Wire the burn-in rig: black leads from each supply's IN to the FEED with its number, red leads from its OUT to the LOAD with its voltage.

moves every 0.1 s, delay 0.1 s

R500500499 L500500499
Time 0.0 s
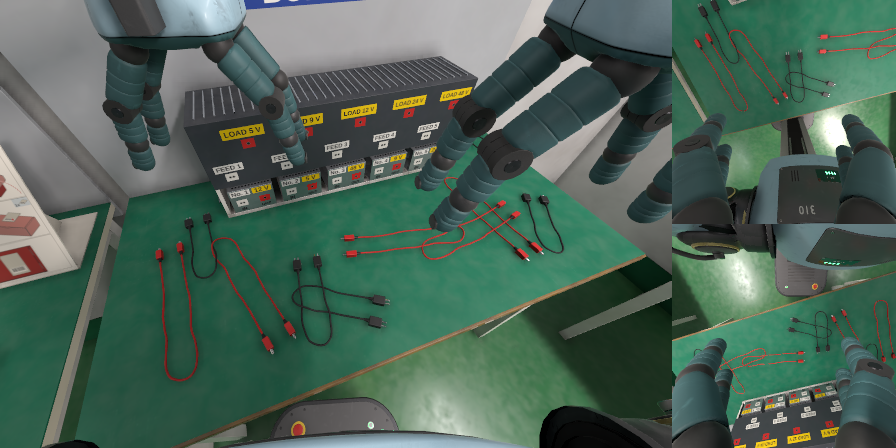C551 R535528280500600500400500495112t519434631i519566631m481566631r481434631e601496249 L476532300500600500600500505112t519566631i519434631m481434631r481566631e414496261 E497551

B502496504
B508487513
B516475526
L504500502 B524463538
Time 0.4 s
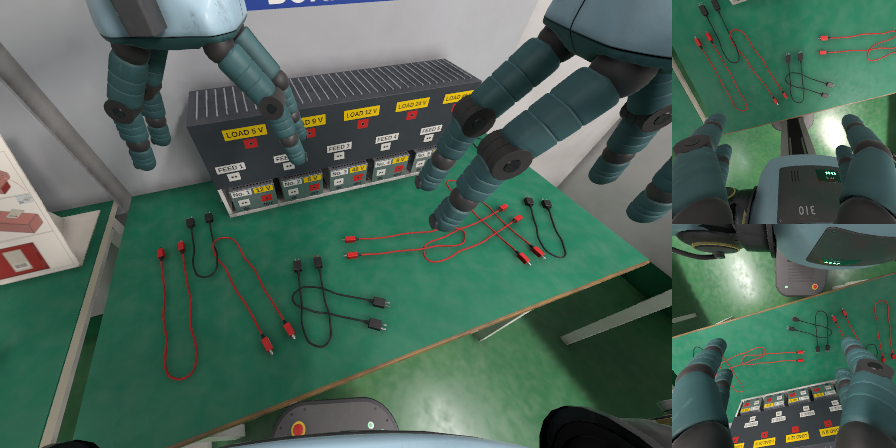C551 R536528281501600500400501495112t519434631i519566631m481566631r481434631e602496249 L477532301500600500600500505112t519566631i519434631m481434631r481566631e414496262 E497551

B529454547
B532450551
B533450552
R497499498 B531453549
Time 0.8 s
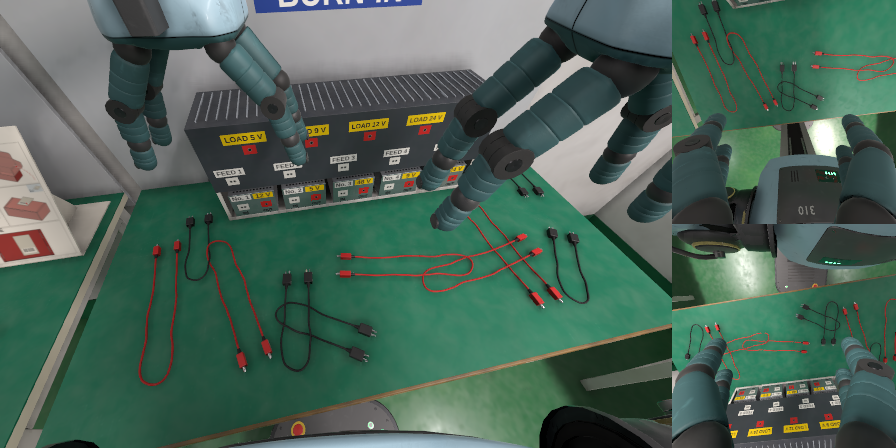C551 R535528281500600500400500495112t519434631i519566631m481566631r481434631e598496245 L476532301500600500600500505112t519566631i519434631m481434631r481566631e411495261 E497551

B527459543
B520469533
B512480520
hold
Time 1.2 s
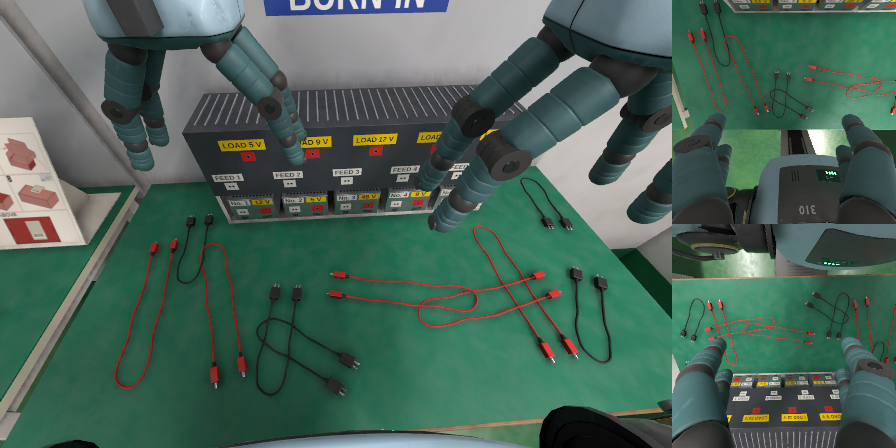C551 R535528280500600499400500495112t519434631i519566631m481566631r481434631e599496246 L476532300499600500600501505112t519566631i519434631m481434631r481566631e411495260 E497551

hold
hold
hold
hold
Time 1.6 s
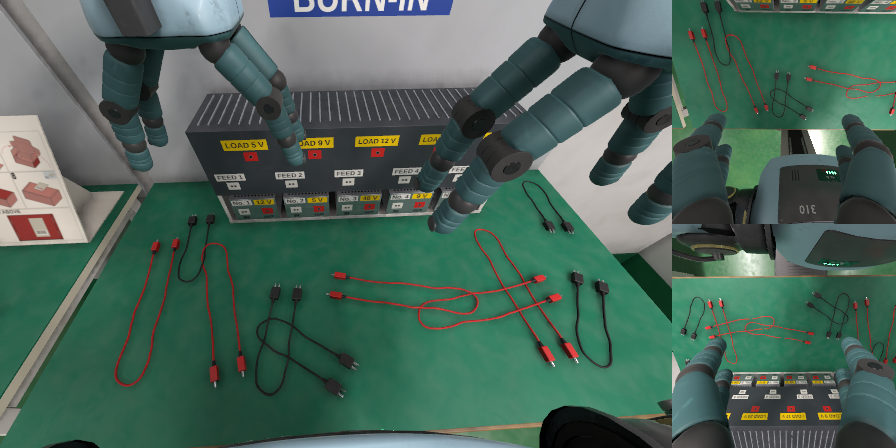C551 R535528280500600500400500495112t519434631i519566631m481566631r481434631e602496250 L476532300500600500600500505112t519566631i519434631m481434631r481566631e414496262 E497551

hold
hold
hold
hold
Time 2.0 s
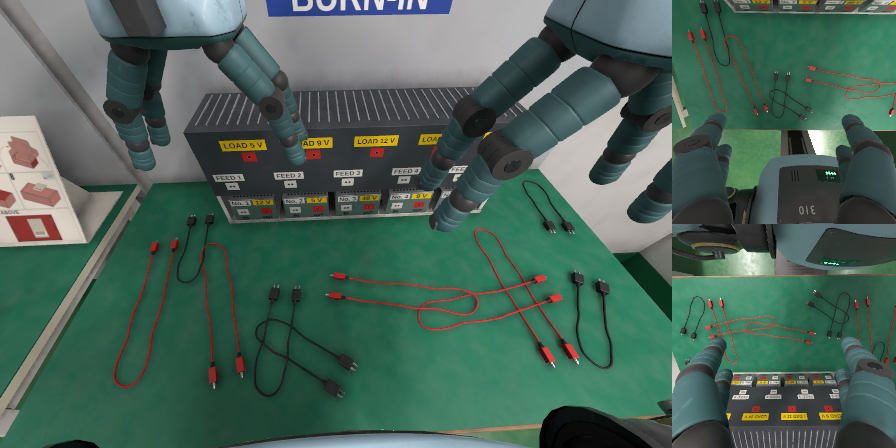C551 R535528280500600500400500495112t519434631i519566631m481566631r481434631e601496249 L476532300500600500600500505112t519566631i519434631m481434631r481566631e413495261 E497551

hold
hold
hold
R500497499 L500497499
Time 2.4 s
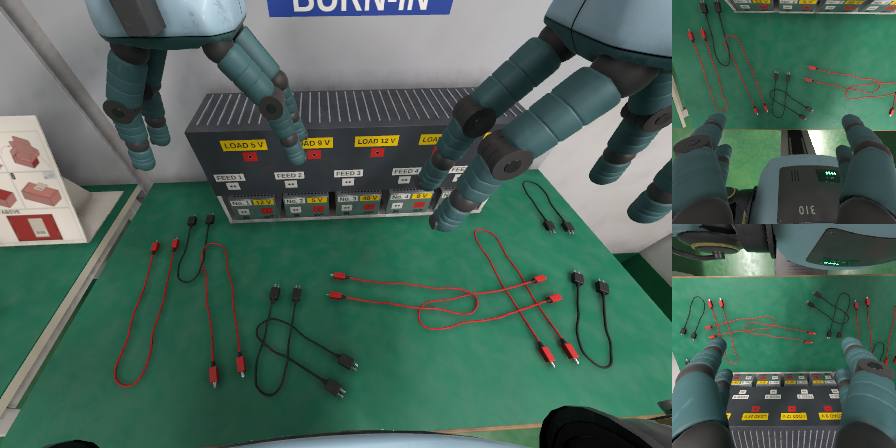C551 R535528280500600500400500495112t519434631i519566631m481566631r481434631e601496249 L476532300500600500600500505112t519566631i519434631m481434631r481566631e414496261 E497551

R500491498e500492500 L500491498e500492500
R499483498e500483500 L500483498e500483500
R499474498e500475500 L500474498e500475500
R500468499e498471500 L500467499e501472500
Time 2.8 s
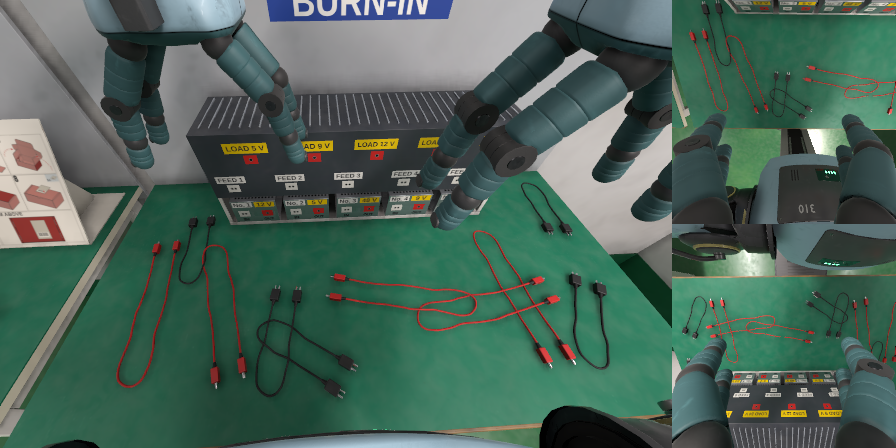C551 R535528280500600500400500495112t519434631i519566631m481566631r481434631e601497249 L477532300500600500600500505112t519566631i519434631m481434631r481566631e414496261 E497551

R500466499e498471500 L499466499e502472500
R500470499e499472500 L499470499e501473500
R500472499e500473500 L499472499e500473500
R500474499e500473500 L500474499e500473501
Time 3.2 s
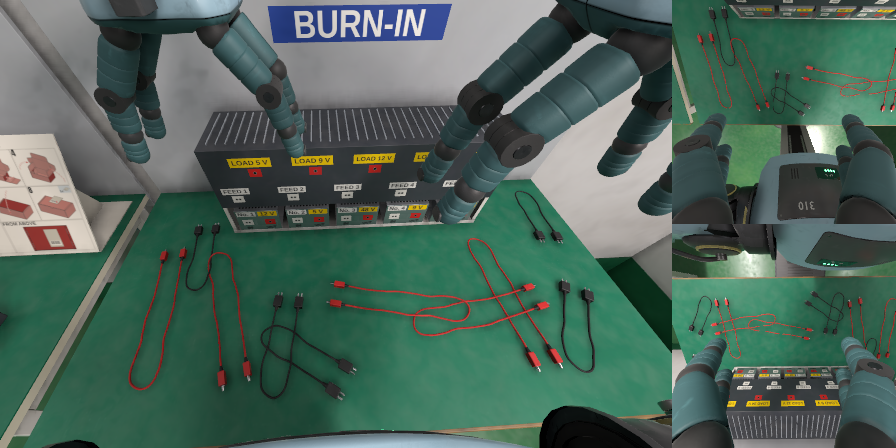C551 R535526280500600500400500495112t519434631i519566631m481566631r481434631e600497249 L476530300500600500600500505112t519566631i519434631m481434631r481566631e414496261 E497551

R500473499e500473500 L500473499e500473501
R500474498e500473501 L500474498e500473501
R500473498e500473501 L500473498e500473500
R499475498e501473501 L500475498e499473500
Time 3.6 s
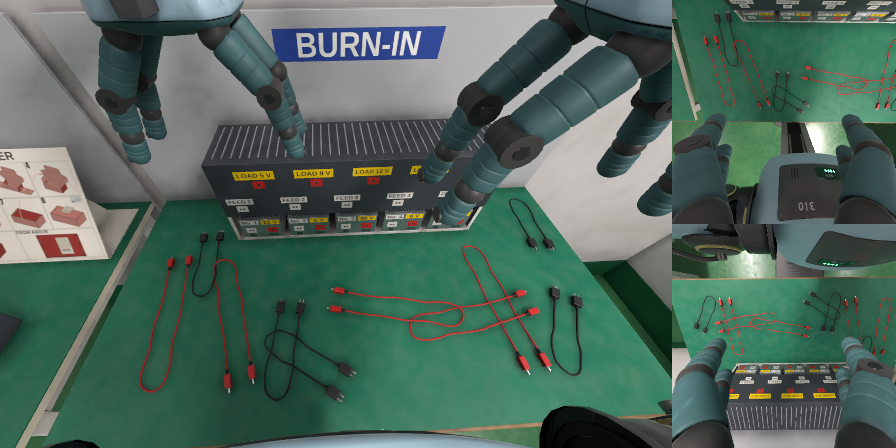C551 R535527280500600500400500495112t519434631i519566631m481566631r481434631e600497249 L476530300500600500600500505112t519566631i519434631m481434631r481566631e414496261 E497551

R499479499e502474501 L500479499e498474501
R500487499 L499487499e498482501
hold
R500498499
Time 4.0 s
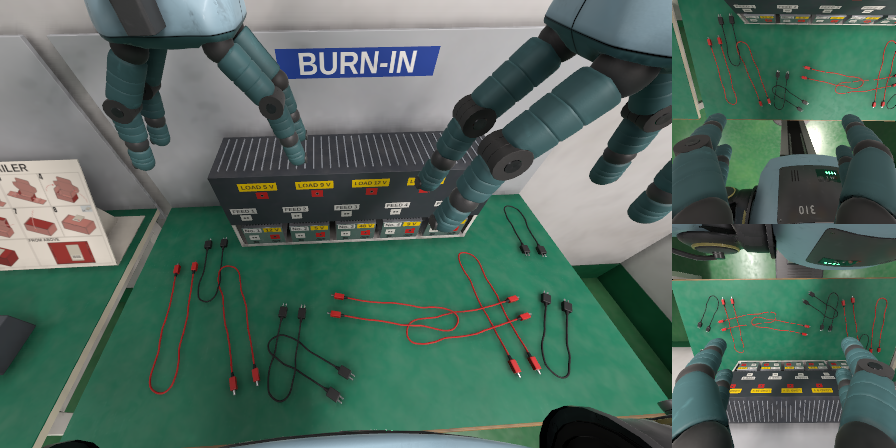C551 R535528280500600500400500495112t519434631i519566631m481566631r481434631e601497249 L476532300500600500600500505112t519566631i519434631m481434631r481566631e414496261 E497551

hold
hold
E502503
E508514
E513525
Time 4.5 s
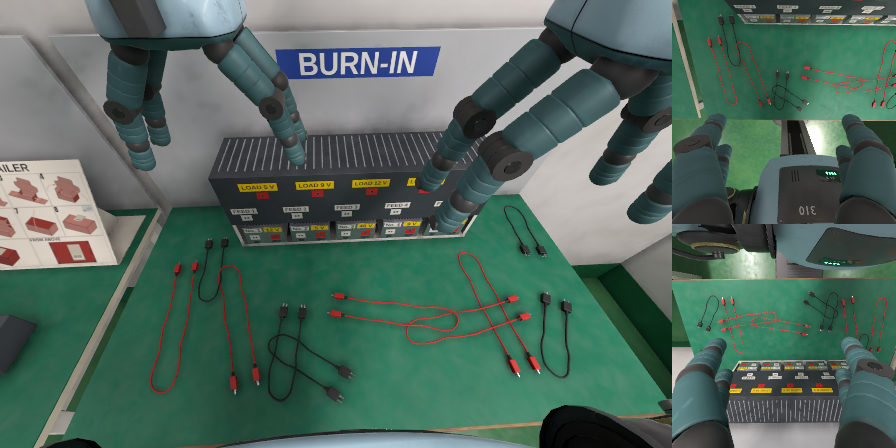C551 R536528280500600500400500495112t519434631i519566631m481566631r481434631e601496249 L477532300500600500600500505112t519566631i519434631m481434631r481566631e414495261 E497551

E513525
hold
hold
hold
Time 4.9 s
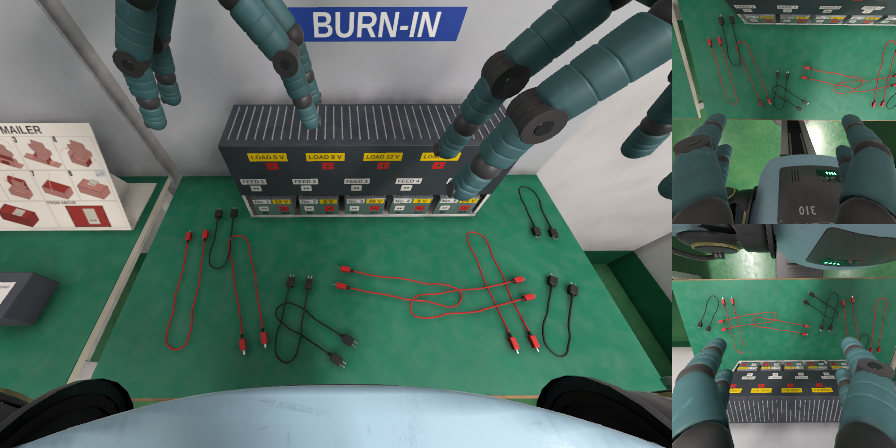C556 R538527280500600500400500500112t519434631i519566631m481566631r481434631e602494245 L480530303500600500600500500112t519566631i519434631m481434631r481566631e415494267 E500556

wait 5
R498500499499499502500
R496501499498497506500e503502497
R494503500497495510500e505503493
R491503500497493515500e508505489
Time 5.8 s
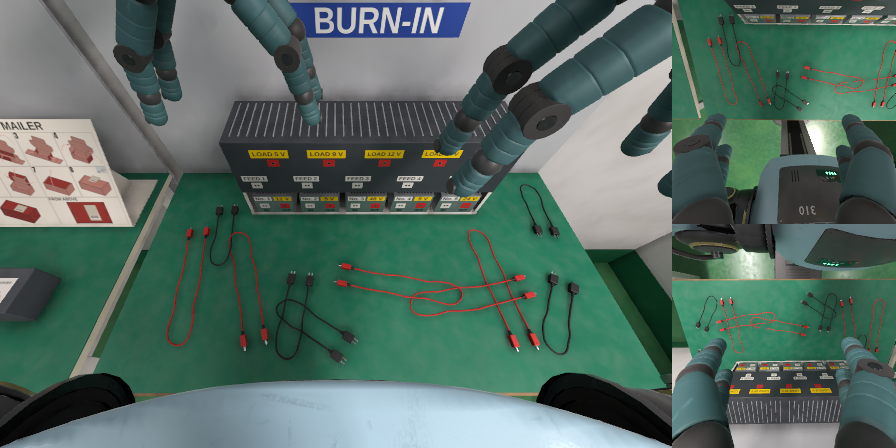C557 R538527280498600499400498499112t519434631i519566631m481566631r481434631e602494245 L480530303500600500600500500112t519566631i519434631m481434631r481566631e415494267 E500557

R488503502497492521500e510507487
R486501504498491527500e513510485
R483497508500490533500e516512482
R482491512503490539500e518515481
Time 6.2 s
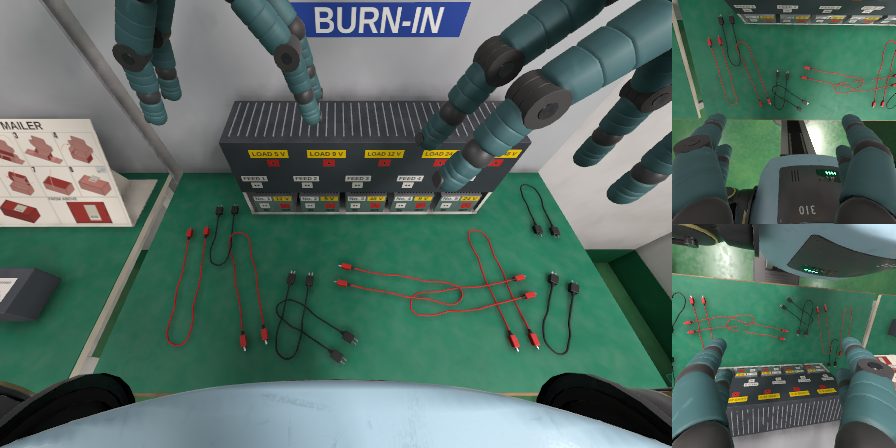C557 R534528281478597494403477491112t519434631i519566631m481566631r481434631e605496241 L480530303500600500600500500112t519566631i519434631m481434631r481566631e415494267 E500557

R482484518507492544500e519518479
R486476526512496549500e521523479
R492468535517501552500e522527479
R503462545521507554500e523531480
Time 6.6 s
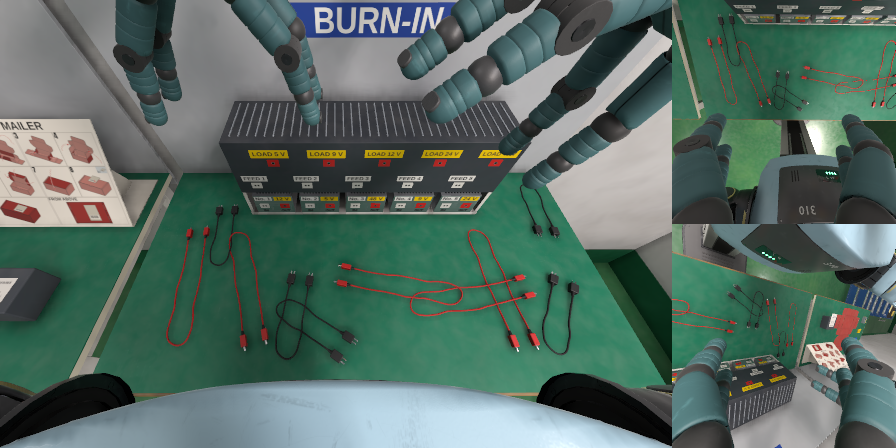C557 R527523286436577494425437480112t519434631i519566631m481566631r481434631e611502235 L480530303500600500600500500112t519566631i519434631m481434631r481566631e415494267 E500557

R516460555524516553500e524535482
R532464564525525550500e524539484
R547475572523534545500e523541487
R560494577518541538500e521543491
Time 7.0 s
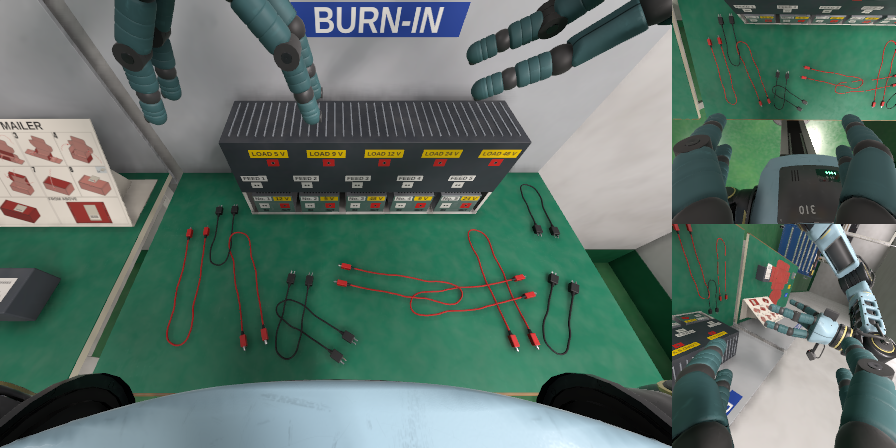C557 R529510304405526518469411466112t519434631i519566631m481566631r481434631e619512229 L480530303500600500600500500112t519566631i519434631m481434631r481566631e415494267 E500557

R567520578509546528500e519545496
R566551574498548518500e517545500
R562577567485548508500e514543505
R559589556471546502500e511537506
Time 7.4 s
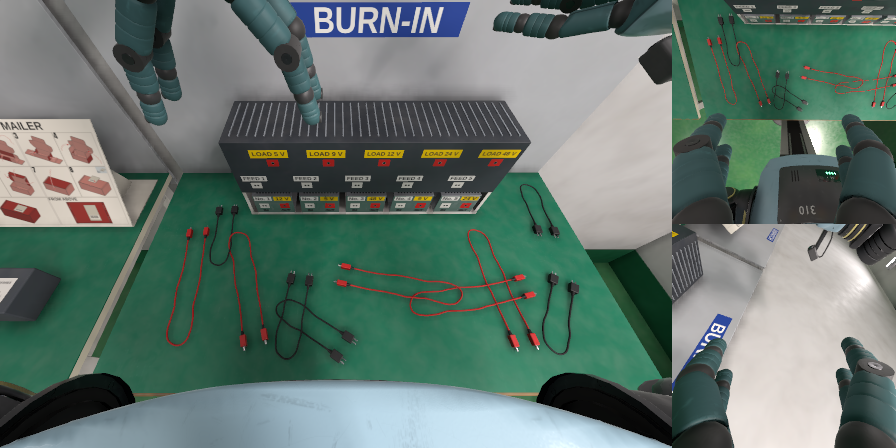C557 R550511330422486561486408462112t519434631i519566631m481566631r481434631e625527227 L480530303500600500600500500112t519566631i519434631m481434631r481566631e415494267 E500557

R554596539458540497500e507530509
R542599516448530494500e505524511
R526599491444517490500e504521513
R517588475447506485500e504521516
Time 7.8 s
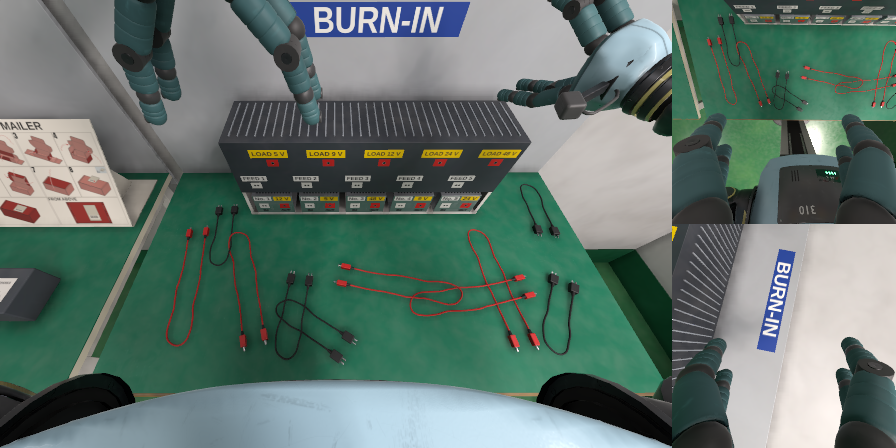C557 R570541347459516590479402507112t519434631i519566631m481566631r481434631e628537229 L480530303500600500600500500112t519566631i519434631m481434631r481566631e415494267 E500557

R516571471454497478500e504522523
R518553472461489473500e503520530
R518540473465483471500e500517535
R516528471468479472500e499511536
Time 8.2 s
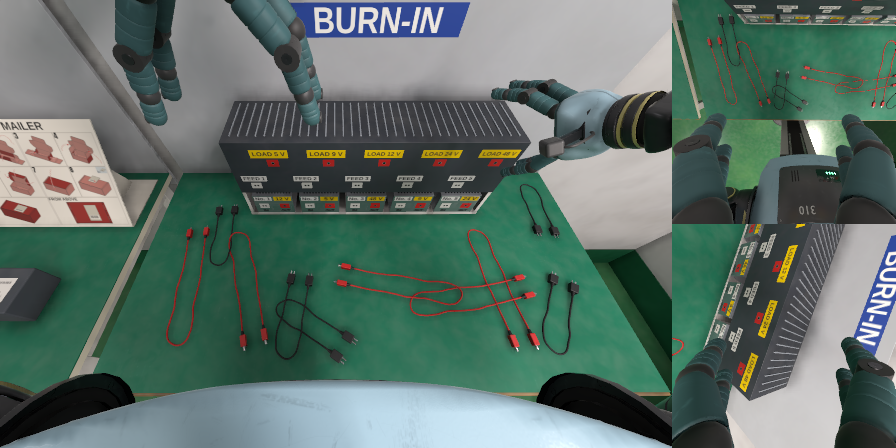C557 R577569339470567568461426555112t519434631i519566631m481566631r481434631e629544235 L480530303500600500600500500112t519566631i519434631m481434631r481566631e415494267 E500557

R515518469470477474500e497507536
R514509468472477476500e496500532 Le500499501
R514502469475478479500e494497529
R515496472477479481500e494493525
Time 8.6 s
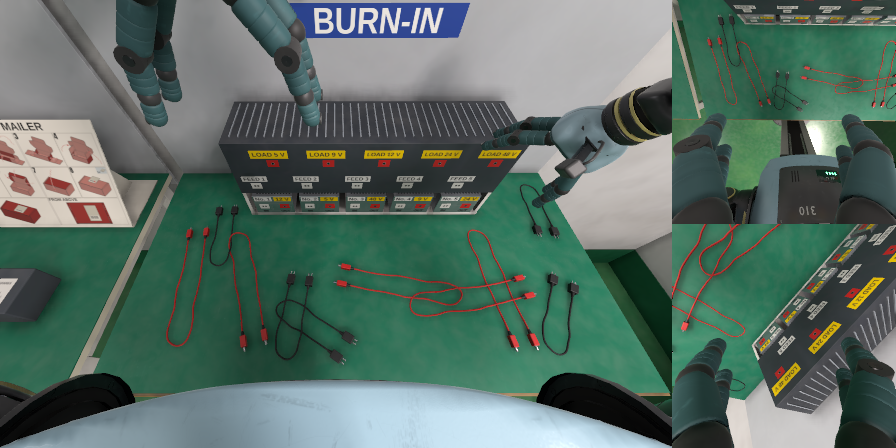C557 R582578328481592534430463561112t519434631i519566631m481566631r481434631e629547245 L480531303500600500600500500112t519566631i519434631m481434631r481566631e415494267 E500557

R514492475480481484500e495492521
R513490479483485487500e495491518
R510490484487489490500e496493514
R507492488491492493500e496493511
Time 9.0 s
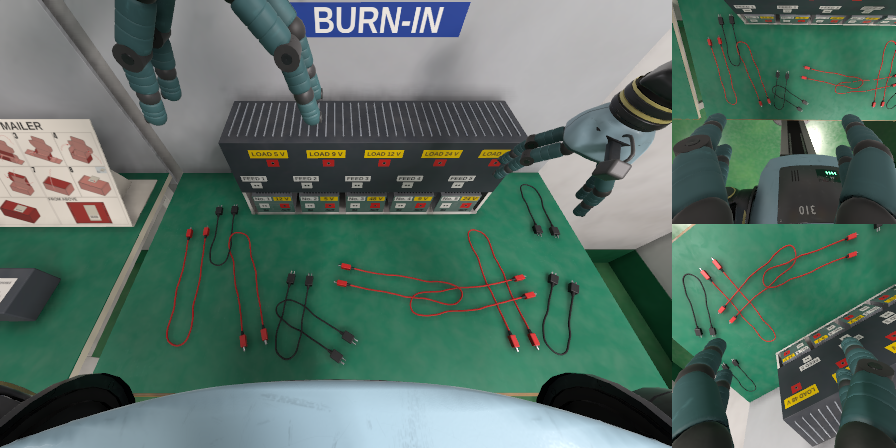C557 R587576319494599509413490548112t519434631i519566631m481566631r481434631e627544251 L480530303500600500600500500112t519566631i519434631m481434631r481566631e415494267 E500557

R504494493494496496500
R501497496497498498500
hold
hold
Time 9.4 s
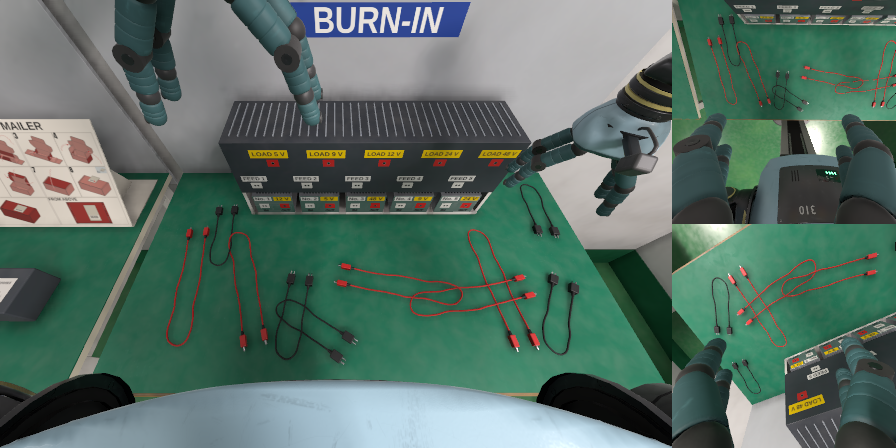C557 R590575316499600500410499543112t519434631i519566631m481566631r481434631e627543254 L480530303500600500600500500112t519566631i519434631m481434631r481566631e415494267 E500557

hold
hold
R498499498
R498498498
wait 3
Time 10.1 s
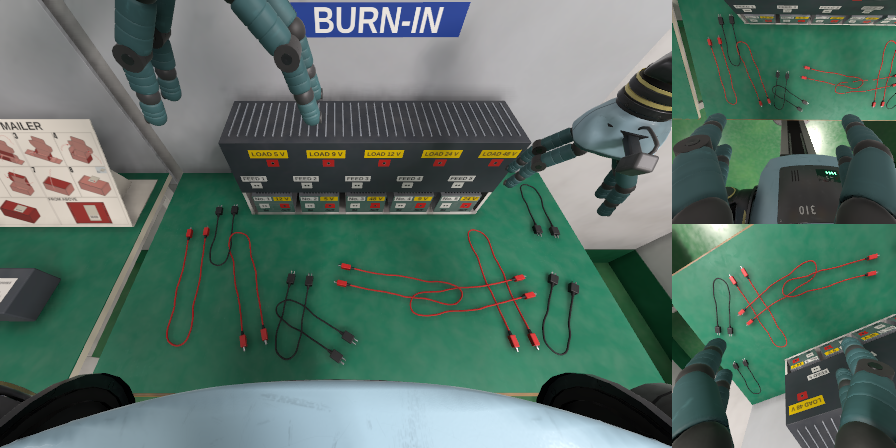C557 R589574316500600500409500542112t519434631i519566631m481566631r481434631e627543254 L480530303500600500600500500112t519566631i519434631m481434631r481566631e415494267 E500557

hold
L501500498499500498500
L506502496497500494500
L513504492493501487500e493506503
L522505487489501479500e488510505
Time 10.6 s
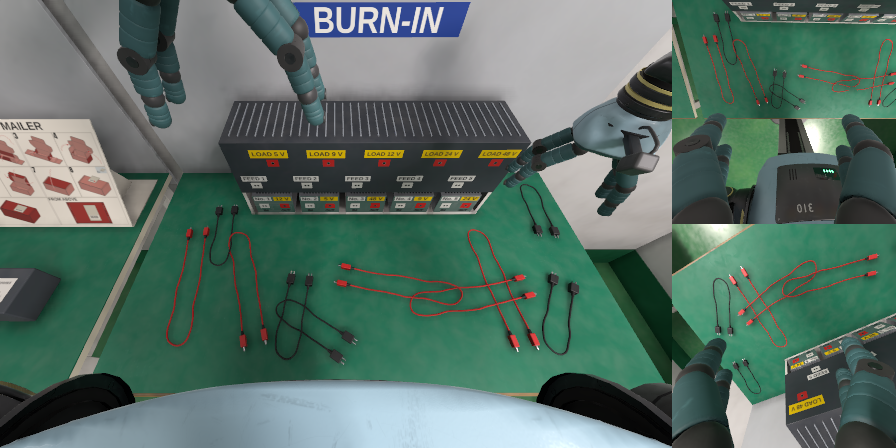C557 R589574316500600500409500542112t519434631i519566631m481566631r481434631e627543254 L482530303503600498600497500112t519566631i519434631m481434631r481566631e415494268 E500557

L531502482484499469500e482515506
L539495479479496460500e476520508
L545482479473492452500e471525508
L545466484468486446500e468531508
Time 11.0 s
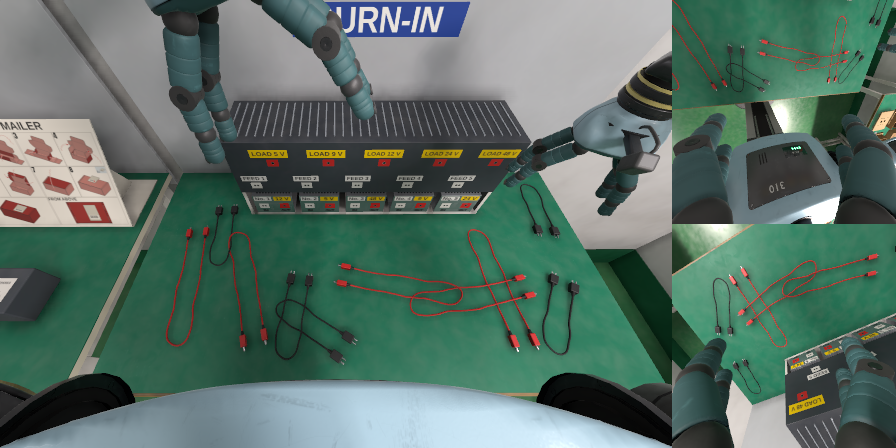C557 R589574316499600500409500542112t519434631i519566631m481566631r481434631e627543254 L493531297536591481593464504112t519566631i519434631m481434631r481566631e410498269 E500557

L540448495462479441500e465536506
L527434515455470438500e462542503
L508427542448462439500e460546499
L483435571440454442500e460550494
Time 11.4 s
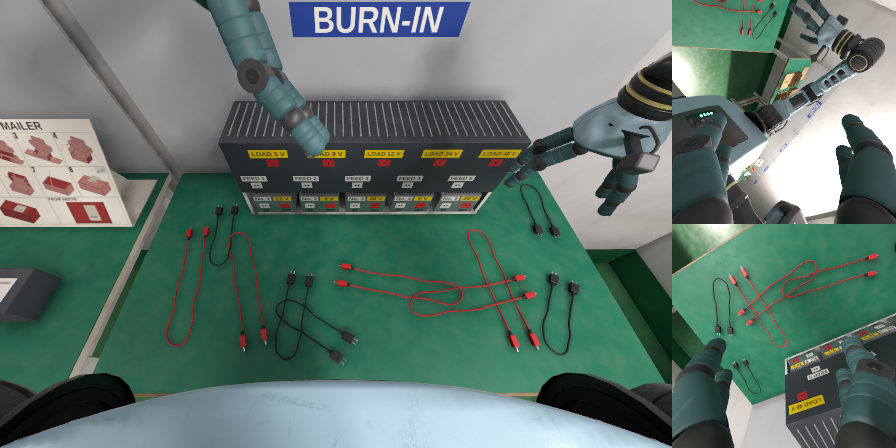C557 R589574316499600500409500542112t519434631i519566631m481566631r481434631e627543254 L508513295587537468549427547112t519566631i519434631m481434631r481566631e399508271 E500557

L457458598432447449500e461553488
L434497615424444458500e462554481
L417545616418444468500e466553475
L411592600416446480500e472548472
